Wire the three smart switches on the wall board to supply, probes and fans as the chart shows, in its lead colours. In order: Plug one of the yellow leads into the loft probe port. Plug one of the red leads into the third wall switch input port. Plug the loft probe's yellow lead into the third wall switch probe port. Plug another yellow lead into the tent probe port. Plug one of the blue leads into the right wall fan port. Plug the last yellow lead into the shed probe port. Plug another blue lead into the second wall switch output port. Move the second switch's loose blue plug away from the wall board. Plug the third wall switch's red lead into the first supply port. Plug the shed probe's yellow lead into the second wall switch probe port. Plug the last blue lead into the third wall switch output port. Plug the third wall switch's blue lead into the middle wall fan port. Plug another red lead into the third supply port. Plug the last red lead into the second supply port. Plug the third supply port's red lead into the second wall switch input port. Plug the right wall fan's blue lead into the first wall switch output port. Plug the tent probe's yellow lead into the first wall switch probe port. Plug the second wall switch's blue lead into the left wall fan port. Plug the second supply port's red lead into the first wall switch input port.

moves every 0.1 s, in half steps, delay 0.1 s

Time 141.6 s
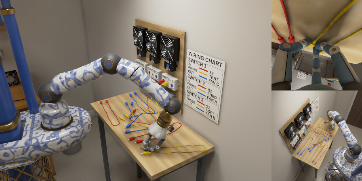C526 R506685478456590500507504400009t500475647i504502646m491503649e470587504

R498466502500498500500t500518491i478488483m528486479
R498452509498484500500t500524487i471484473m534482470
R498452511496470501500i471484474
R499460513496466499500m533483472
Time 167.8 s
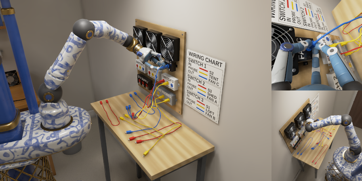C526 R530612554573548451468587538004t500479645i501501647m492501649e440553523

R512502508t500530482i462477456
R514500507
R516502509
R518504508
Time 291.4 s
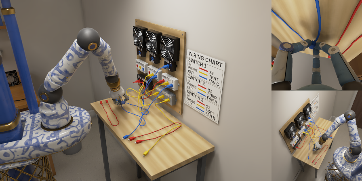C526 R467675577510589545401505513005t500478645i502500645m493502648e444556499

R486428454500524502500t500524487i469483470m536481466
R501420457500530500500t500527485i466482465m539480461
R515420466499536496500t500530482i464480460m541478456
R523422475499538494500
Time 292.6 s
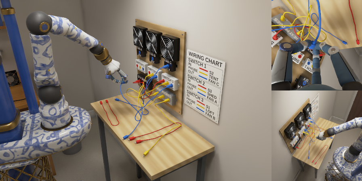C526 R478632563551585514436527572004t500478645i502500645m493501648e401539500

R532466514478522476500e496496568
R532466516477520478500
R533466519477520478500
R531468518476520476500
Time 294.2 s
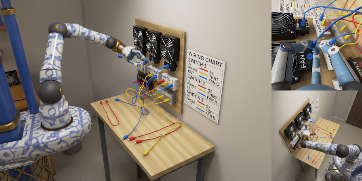C526 R508615580579535449495586551004t500478645i502500645m493502648e395563570

hold
hold
hold
hold
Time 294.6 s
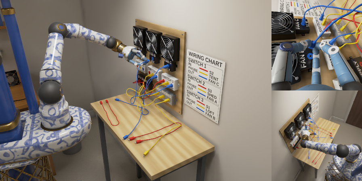C526 R508614580579535449495586551005t500478645i502500645m493502648e395563570

hold
hold
hold
hold
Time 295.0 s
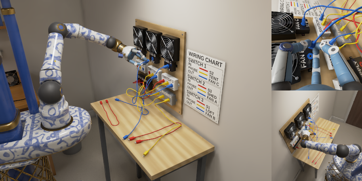C526 R508614580579535450495586551005t500478645i502500645m493502648e395563570

hold
hold
hold
hold
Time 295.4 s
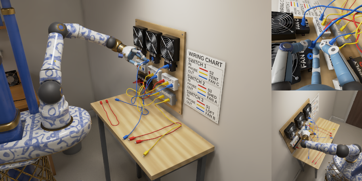C526 R508614580579535450495586551005t500478645i502500645m493502648e395563570

hold
hold
hold
R500500502
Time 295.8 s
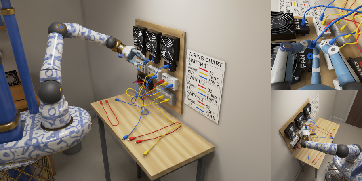C526 R508614580579535450495586551005t500478645i502500645m493502648e395563570

R501498514496494509500
R504496526492488518500e509496496
R509496523491490516500e511502502
R510496518492492512500e509506504
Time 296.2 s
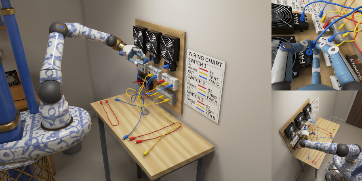C526 R509614584578540452484587547005t500478645i502500645m493502648e397563570

R510498510
R509500504
R509500504
R507500505
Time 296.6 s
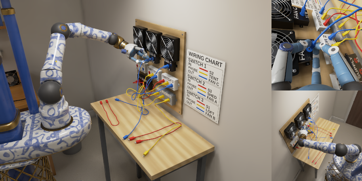C526 R511614586578541453481587545005t500478645i502500645m493502648e399564571

R507500505
R509500504e502510510
R511502504t500522489i470484473m535482469e501512512
R511502506t500525487i467482468m537481464e503512512
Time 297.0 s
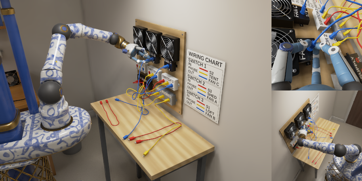C526 R512614587578541453481587545005t500478645i502500645m493502648e399566573

R513502505t500528484i465481463m540479459e506510509
R514502507t500530483i463480460m541479456
R516502509
R518504508
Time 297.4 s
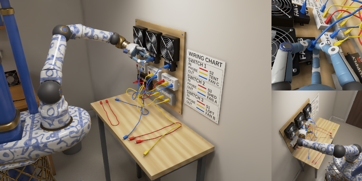C526 R513614588578541452481587545004t500478645i503500646m495501648e400567574

hold
hold
R511504504
R506502501
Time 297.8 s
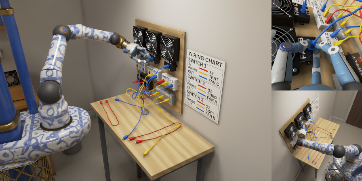C526 R514614588578541453481587545004t500478645i503499646m495501647e400567574

R502502500
R502500500
R502500500
hold
Rt500529483
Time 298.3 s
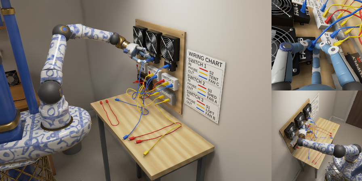C526 R513614588578541453481587545004t500478645i503500646m494501648e399567573

hold
Rt500512494i476488479m528486475
Rt500481500i504504501m495507500
Rt500483498m494510500
Rt500483498m495512500
Rt500496500m493511500
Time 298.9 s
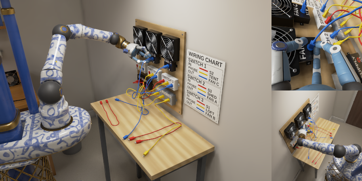C526 R513614587578541453481587545021t500461643i508503647m494507646e399567573

Rt500505501m492506501
Rt500509502m490501504
Rt500507501m490493505
Rm493485502
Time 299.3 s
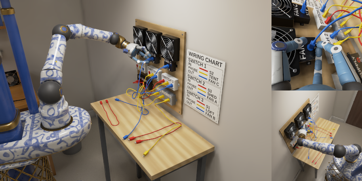C526 R513614587578541453480587545019t500467645i508504647m494509645e399566573

Rm496483501
Rm496483500
R504498499m495489501
Rm494496502
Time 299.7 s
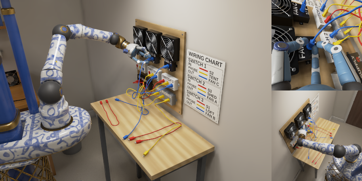C526 R513614588578541453480587544015t500469645i508504647m494497647e399567573

Rm493503502
Rt500498502m492499503
Rm491498504
Rm490496504
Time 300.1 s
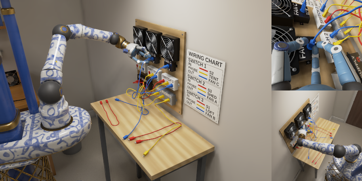C526 R513614588578541453480587545017t500467646i507504647m493499648e399567573

Rt500499500m491494502
Rm492493500
Rm493492498
Rm494492497
Rm493492497
Rm494492496
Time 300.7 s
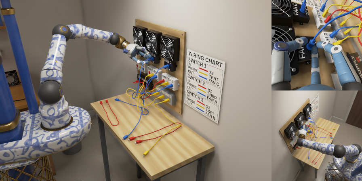C526 R513614588578541453480587545017t500466646i507504647m492498648e399567573

Rm494491497
Rm494491499
Rm494492501
Rm496490501
R503496497500498500500m498490500
R501496494500490500500m497490500
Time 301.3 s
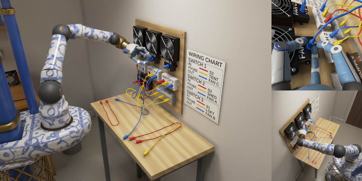C526 R513615588578542454480587544017t500466646i507504647m494497647e399566573

R500496490500484502500m495492501
R499496488500484502500m494494501
R500498490502488502500m494496500
R501498494502494500500m494497498
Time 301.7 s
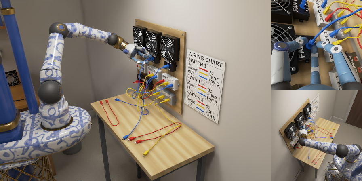C526 R513615587582543463474587542018t500466646i507504647m491497650e395562569

R503496495500498500500m492500499
Rm494501499
Rm498500498
Rm502509498
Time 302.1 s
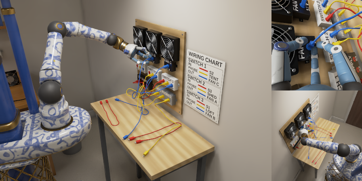C526 R513614587583543464473587542021t500466646i507504647m487500648e395561568

Rm507512497
Rm511513495
Rm505502499
Rm500495501
